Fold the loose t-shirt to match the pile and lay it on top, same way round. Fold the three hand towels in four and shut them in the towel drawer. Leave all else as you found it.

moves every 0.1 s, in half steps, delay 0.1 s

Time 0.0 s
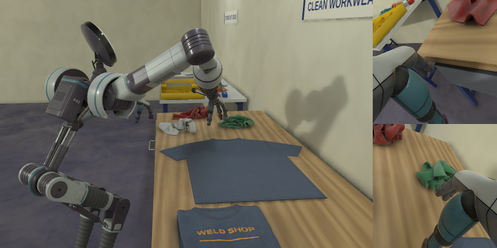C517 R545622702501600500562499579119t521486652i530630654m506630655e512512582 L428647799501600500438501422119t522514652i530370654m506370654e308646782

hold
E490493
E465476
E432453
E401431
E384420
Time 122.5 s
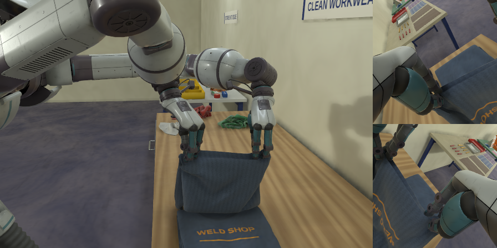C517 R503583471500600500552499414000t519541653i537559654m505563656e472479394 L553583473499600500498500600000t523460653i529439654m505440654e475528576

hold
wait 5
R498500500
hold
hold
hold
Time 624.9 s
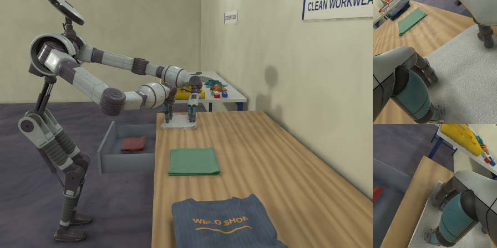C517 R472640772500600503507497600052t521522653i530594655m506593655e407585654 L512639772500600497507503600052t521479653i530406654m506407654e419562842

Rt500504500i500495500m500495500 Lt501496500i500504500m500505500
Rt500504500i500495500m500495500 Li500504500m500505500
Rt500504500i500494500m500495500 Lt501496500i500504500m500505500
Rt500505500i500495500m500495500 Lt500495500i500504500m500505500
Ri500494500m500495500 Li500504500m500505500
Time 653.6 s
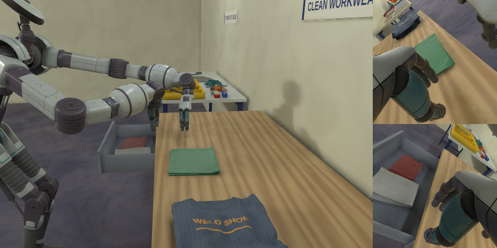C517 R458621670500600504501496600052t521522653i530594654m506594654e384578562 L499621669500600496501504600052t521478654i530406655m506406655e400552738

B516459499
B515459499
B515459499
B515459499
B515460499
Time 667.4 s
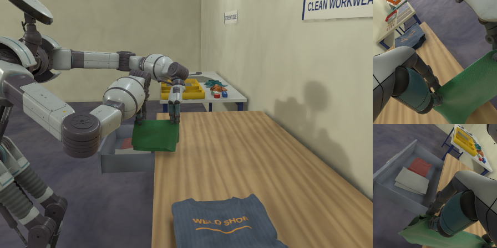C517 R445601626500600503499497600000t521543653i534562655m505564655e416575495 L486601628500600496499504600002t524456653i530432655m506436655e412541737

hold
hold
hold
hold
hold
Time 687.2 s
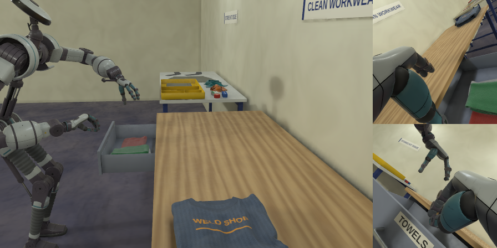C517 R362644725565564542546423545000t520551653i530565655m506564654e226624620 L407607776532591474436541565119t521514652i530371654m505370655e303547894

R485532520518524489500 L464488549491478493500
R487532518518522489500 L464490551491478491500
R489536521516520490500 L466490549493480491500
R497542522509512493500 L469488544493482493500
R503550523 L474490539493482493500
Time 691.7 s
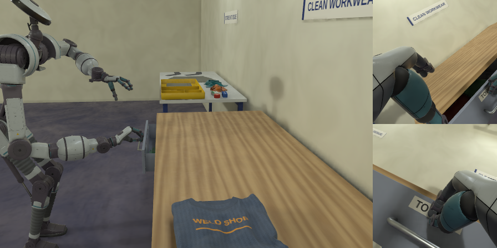C517 R430664739579548537544412520000t521551653i530565655m506562653e277648659 L392601798552582476426557535119t521514652i530371654m505370655e271531899

R542502502
R538502502
R532500501
R528500500
R524500500
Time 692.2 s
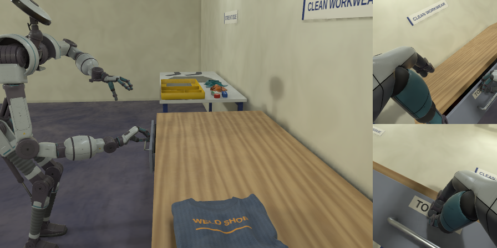C517 R440664740579548537544412520000t521551653i530565655m506562653e287648660 L392601798552582476426557535119t521514652i530371654m505370655e271531899

R520502501
R516502500
R514500500
hold
hold
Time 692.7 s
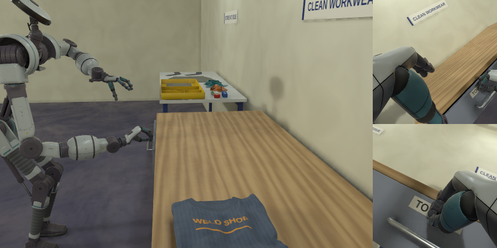C517 R444664740579548537544412520000t521551653i530565655m506562653e291648660 L392601798552582476426557535119t521514652i530371654m505370655e271531899

R502502498
hold
hold
R506502499
R510502500
R512502500
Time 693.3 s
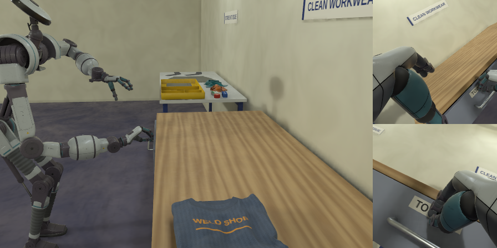C517 R445664740579548537544412520000t521551653i530565655m506562653e291648660 L392601798552582476426557535119t521514652i530371654m505370655e271531899

R510500500
R510500502
R510500502
R512500500
R512502500
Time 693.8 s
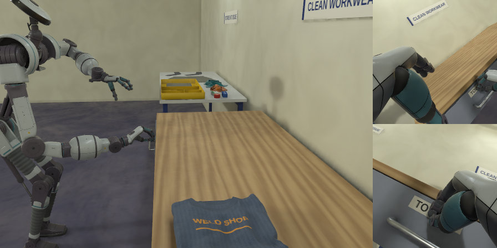C517 R447664740580548537544412520000t521551653i530565655m507561652e293647661 L392601798552582476426557535119t521514652i530371654m505370655e271531899

R512502500m499503502
hold
hold
hold
R500504498t500502499i500499500m499505503
R486502496t500486502i500514503m499516505
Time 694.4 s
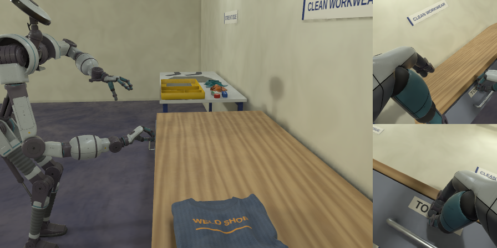C517 R447664740580548537543412520000t521550653i530565655m506559652e294647661 L392601798552582476426557535119t521514652i530371654m505370655e271531899

R472496496t499459503i502543504m498549506
R460490496t501444500i500559499m499561502
R451486493t501454497i499546495m499552499
R449484490t501471495i498524494m502537496
R442482485t500487497m502518496
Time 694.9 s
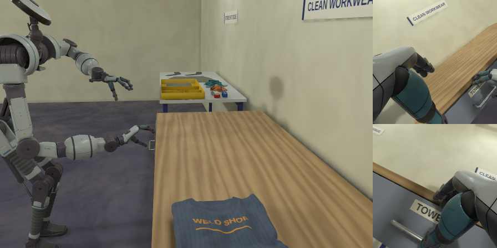C517 R439662739580548537544412520100t521498655i531621656m504617657e285648660 L392601798552582476426557535119t521514652i530371654m505370655e271531899

R434480480i500506498m501506498
R431474473t500499500m500499500
R432470469
R435466462
R440466458
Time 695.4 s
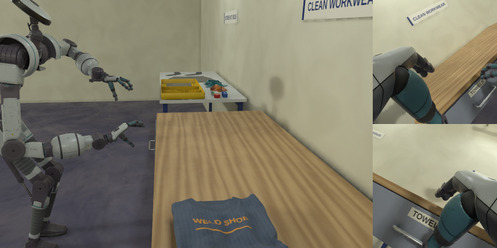C517 R422656733579549537544413521119t521486652i530627655m506631654e268648654 L392601798552582475426557535119t521514652i530371654m505370655e271531899

R442464455
R443462449
R445462447
R452462446
R458464445
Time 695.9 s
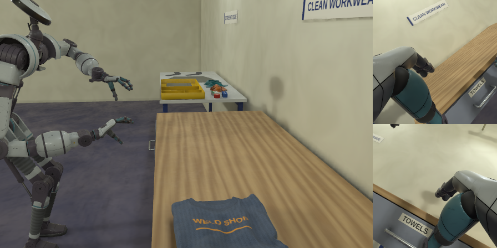C517 R407647721579549537544413521119t521487652i530627654m506630654e252643643 L392601798552582475426557535119t521514652i530371654m505370655e271531899

R462464444
R466466446
R471468449
R477472454
R480476461
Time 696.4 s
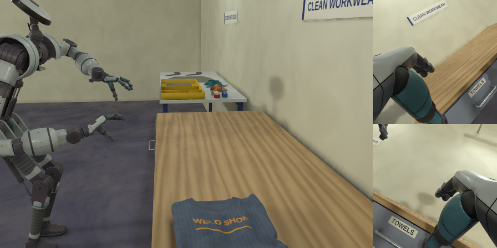C517 R397638707579549537544413521119t521487652i530627654m506630654e241636630 L392601798552582475426557535119t521514652i530371654m505370655e271531899

R484482469
R489484476
R494490483
R496494489
hold
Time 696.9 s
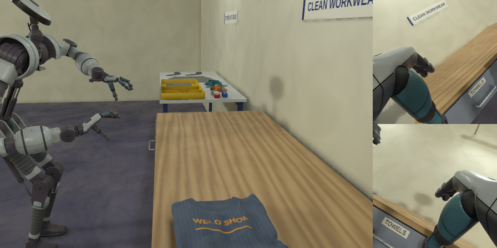C517 R393633700579548537544413521119t521487652i530627654m506630654e237631623 L392601798552582476426557535119t521514652i530371654m505370655e271531899

hold
R500500500
hold
hold
hold
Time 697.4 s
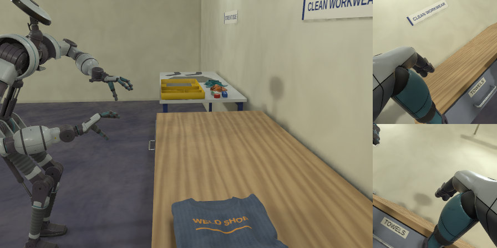C517 R393632699579548537544412521119t521487652i530627654m506630654e237631623 L392601798552582476426557535119t521514652i530371654m505370655e271531899

hold
hold
hold
hold
hold
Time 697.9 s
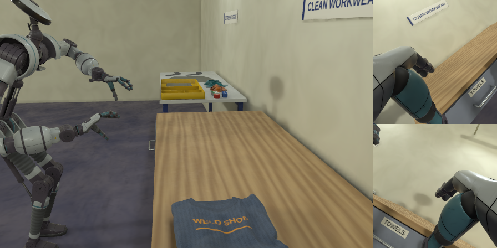C517 R393632699579548537544412521119t521487652i530627654m506630654e237631623 L392601798552582476426557535119t521514652i530371654m505370655e271531899

done
